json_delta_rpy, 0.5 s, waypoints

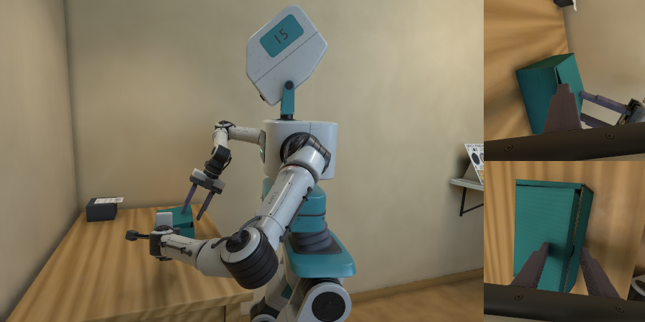R 404 -105 91, 43 9 -90, -87 -20 -44, 55. L 465 26 88, 22 -95 -23, 5 -22 97, 0. Base. Camera 211 947 468, 0 -99 -16, -100 -1 2

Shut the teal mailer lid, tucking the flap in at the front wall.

{"right": {"position": {"x": 1.5, "y": -0.3, "z": -19.2}, "rotation": {"roll": 0.0, "pitch": 0.2, "yaw": 0.0}, "grip": 0.42}, "left": {"position": {"x": -0.3, "y": 0.9, "z": -5.7}, "rotation": {"roll": 0.9, "pitch": 0.4, "yaw": 0.1}}, "base": {"forward": 0.1, "left": -0.1, "turn_left": 0.0}}
